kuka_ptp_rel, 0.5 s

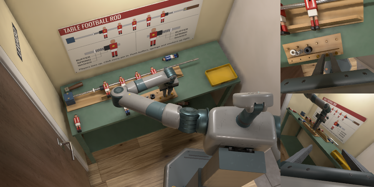R joints -36 24 -5 134 -92 35 -101, 344 -101 114, 60 79 -12, 73 -48 48, 128. L joints 47 64 -67 127 66 -87 85, 430 334 62, 0 0 -100, 42 -91 0, 22. Torso joints 821. Base. Camera -482 414 1791, 46 5 -89, 10 -100 -1

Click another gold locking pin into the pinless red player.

L: PTP_REL {A1 -1.35, A2 -0.21, A3 -0.53, A4 -0.58, A5 -1.89, A6 1.29, A7 -0.08}
L: GRIP(0.4)
